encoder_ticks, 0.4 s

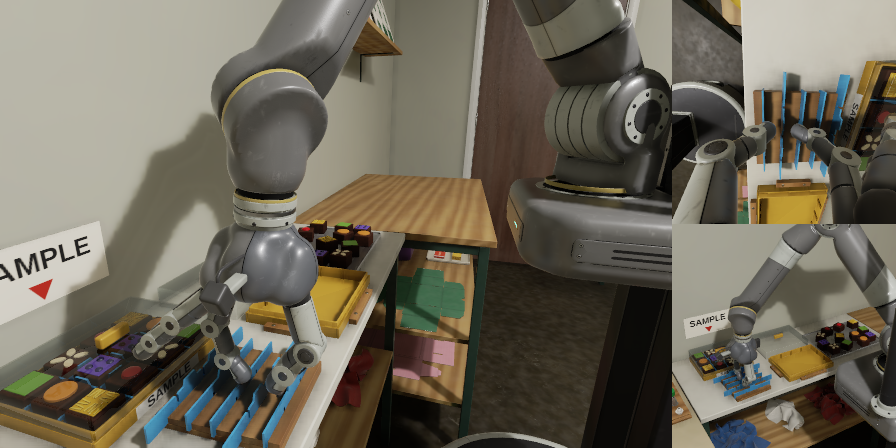R joints -31 33 15 114 -33 37 51, 440 346 62, 10 1 -99, 99 5 10, 19, tips 0 -23 176, 30 125 157, 0 19 178, -30 125 157. Torso joints 706. Camera 242 657 336, 31 -91 -28, -95 -32 0
1691,2419,2224,3345,1673,2470,2631,19,0,-23,176,30,125,157,0,19,178,-30,125,157,706

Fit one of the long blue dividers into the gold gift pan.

1694,2419,2223,3345,1673,2468,2627,19,0,-23,175,30,125,156,0,21,178,-30,125,156,706
